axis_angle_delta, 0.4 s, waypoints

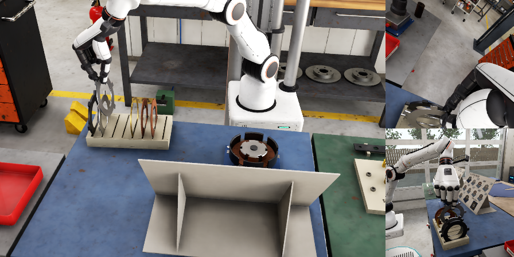R 465 -536 212, 3 12 -99, -27 -95 -12, 0, tips 22 58 176, 26 75 178, 9 64 89, -14 60 80, -31 60 72. Base. Camera 1537 -221 850, -79 -3 -61, -4 100 1

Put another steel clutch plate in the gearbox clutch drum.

position: -0.3 3.0 5.6; rotation: 0.91 -0.11 -0.39 0.8; thumb: 0.4 2.7 -1.2; index: 0.2 -2.8 -1.4; middle: 0.0 0.0 0.0; ring: 0.0 0.0 0.0; little: 0.1 0.0 0.0
base: 0.0 0.0 0.0
